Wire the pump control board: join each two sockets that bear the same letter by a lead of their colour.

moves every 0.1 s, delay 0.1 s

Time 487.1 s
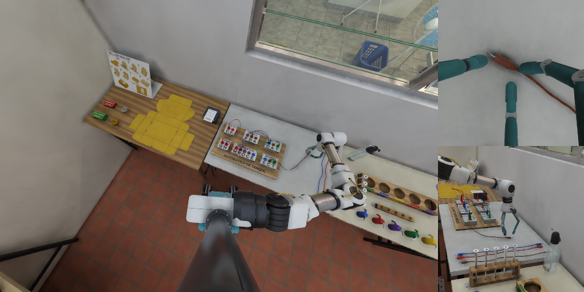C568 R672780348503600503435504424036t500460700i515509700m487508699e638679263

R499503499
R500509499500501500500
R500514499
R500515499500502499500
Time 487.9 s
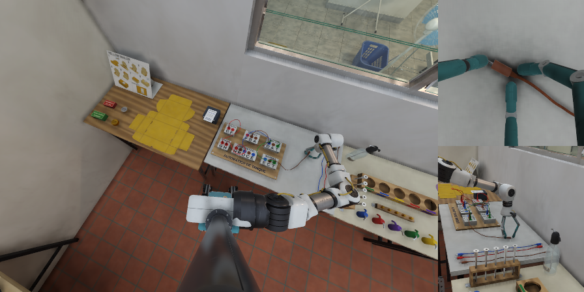C568 R673786349503600503434504425034t500460700i514508699m487508699e636683265

Rt500499500
hold
Rt500499500
hold
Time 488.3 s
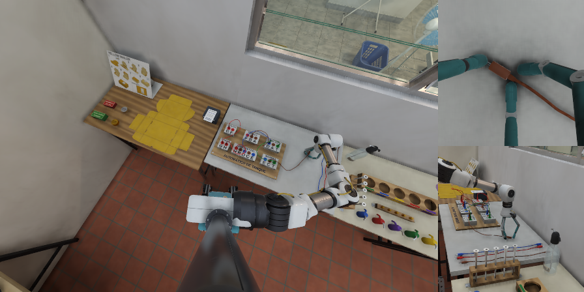C568 R673787349503600503434504425035t500459699i514508699m487508699e636683265

Rt500501500
Ri497498501m503498501
hold
Rt500502500i497498501m503498501
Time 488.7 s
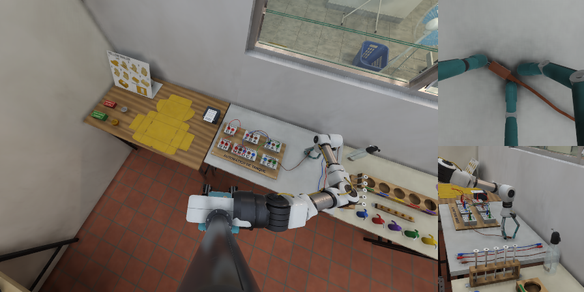C568 R673787349503600503434504425034t500460699i513508700m488508700e636683265

Ri496497499m505497499
Ri495497499
hold
Rt500499500
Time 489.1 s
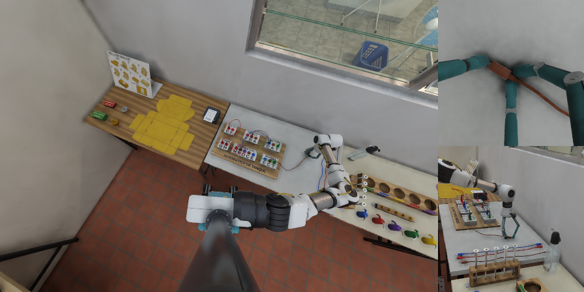C568 R673787349503600503434504425025t500461700i508504700m493504700e636683265

Rt500498500i498499500
Rm501499500
hold
Rt500501500
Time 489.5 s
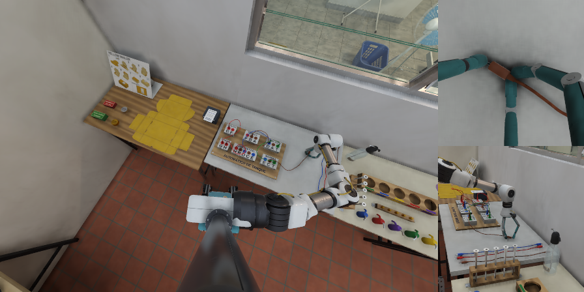C568 R673787349503600503434504425024t500459699i506503700m493504700e636683265

Rt500501500
hold
hold
R500498499506500495500
R500497499511500491500
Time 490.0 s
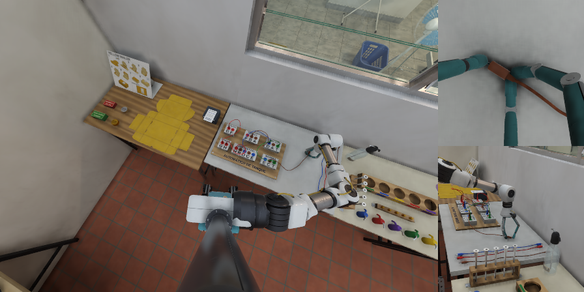C568 R673787349503600503434504425023t500460700i506503700m494503700e636683265

R500496498515500487500
R499496499516500486500m501500500
R498497500517500485500
R497498501516499487500
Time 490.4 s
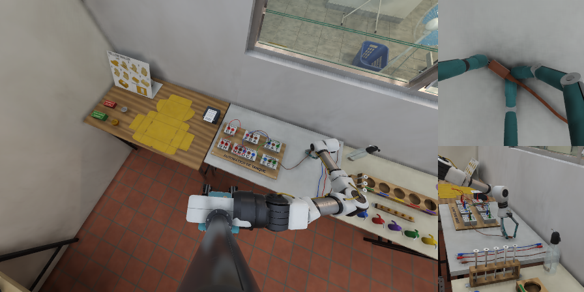C568 R675786350516597516435523427023t500460700i506503700m494503700e639677256

R496498500512499491500
hold
hold
hold
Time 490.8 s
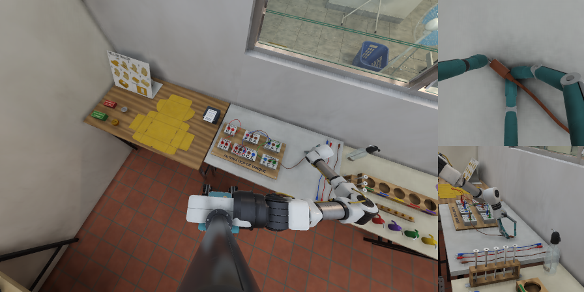C568 R675786351527592530439540432023t500460700i506503700m494504700e641672251

hold
hold
R499498499503500497500
R499498500506500494500
hold
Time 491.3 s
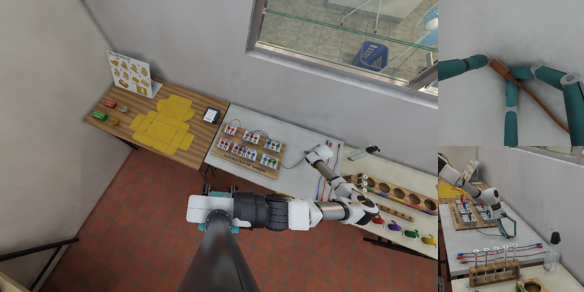C568 R675786351528591531440542432023t500460700i506503700m494503700e641671250

hold
hold
hold
hold
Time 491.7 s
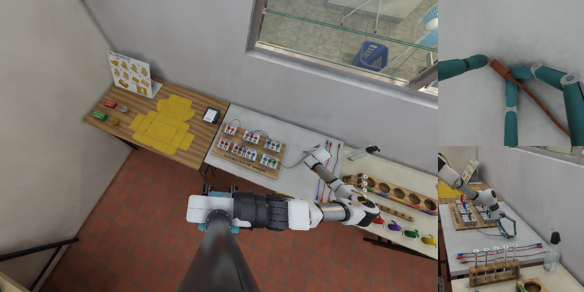C568 R675786352532588535442547434023t500460700i506503700m494504700e641671249

Rt500506500
Rt500502502
Rt500502502
Rt500503501
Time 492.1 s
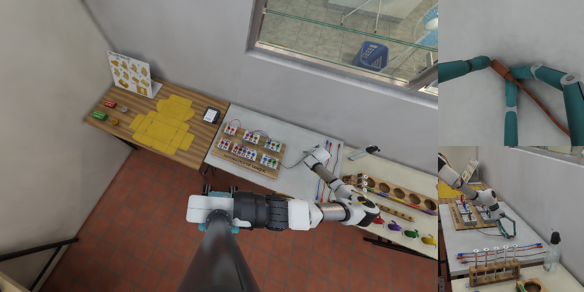C568 R675786352532588535442547434021t500463701i506503700m494504700e641671249

Rt500506500
Rt500506500
Rt500506500
Rt500506500
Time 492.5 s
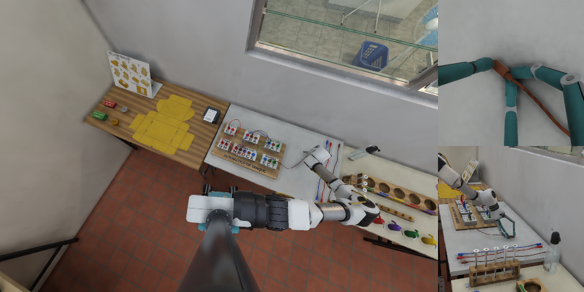C568 R675786352532588535442547434017t500469701i506503700m494504700e641671249

Rt500506500
Rt500506500
Rt500506499
Rt500507499
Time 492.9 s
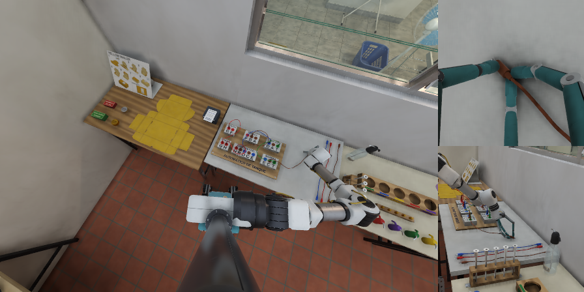C568 R675786352532588535442547434012t500477701i506503700m494504700e641671249

Rt500508498m501499499
Rt500508498m501498499
Rt500508498i499498499m502496498
Rm502494498
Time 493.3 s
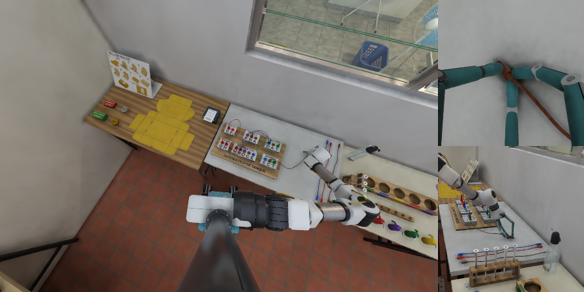C568 R675786352532588535442548434010t500482700i506505700m494505700e641671249

R499498498501500499500i500496499m503493498
R498498498503500497500i500495499m504492498
R498498497505500496500
R497498498505500495500
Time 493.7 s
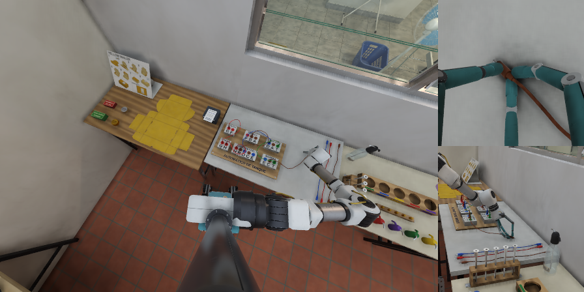C568 R675786352533587537442550435009t500482700i507503700m495504700e641671249

R498498498506500495500
R497499498506500495500
R498499497506500495500
R498499498506500495500
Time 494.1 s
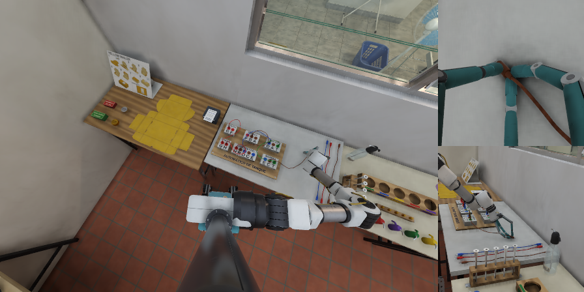C568 R675786351538582542445557439008t500482700i507502700m495503699e641670247

R498498498506500495500
R497499498506500495500
R497499498505500495500e499505499
R497499498505499495500
